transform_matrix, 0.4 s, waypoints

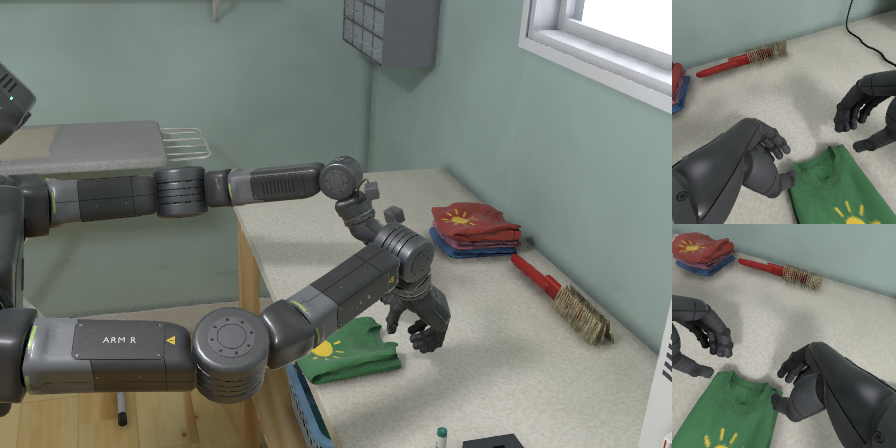R 694 -58 935, -26 42 -87, 96 1 -28, 24, tips 15 27 124, 21 67 126, 4 67 125, -12 67 121, -28 69 109. L 692 60 936, -26 -42 -87, -96 0 29, 25, tips 15 -27 124, 21 -67 125, 4 -66 125, -13 -66 121, -28 -69 109. Base. Camera 239 -1147 1638, 27 88 -40, 96 -28 3
right matrix: 0.114 0.959 -0.260 0.694 0.908 0.005 0.418 -0.058 0.402 -0.284 -0.870 0.935; gripper: 0.024; thumb: 0.015 0.027 0.124; index: 0.021 0.067 0.126; middle: 0.004 0.067 0.125; ring: -0.012 0.067 0.121; little: -0.028 0.069 0.109
left matrix: 0.122 -0.958 -0.259 0.692 -0.907 -0.002 -0.421 0.060 0.402 0.286 -0.870 0.936; gripper: 0.025; thumb: 0.015 -0.027 0.124; index: 0.021 -0.067 0.125; middle: 0.004 -0.066 0.125; ring: -0.013 -0.066 0.121; little: -0.028 -0.069 0.109
base: 0.000 0.000 0.000

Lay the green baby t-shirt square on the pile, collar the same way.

right matrix: 0.104 0.966 -0.237 0.693 0.906 0.007 0.422 -0.059 0.410 -0.259 -0.875 0.942; middle: 0.004 0.066 0.125
left matrix: 0.111 -0.965 -0.236 0.692 -0.906 -0.001 -0.423 0.060 0.408 0.261 -0.875 0.942; ring: -0.013 -0.067 0.121; little: -0.028 -0.068 0.109
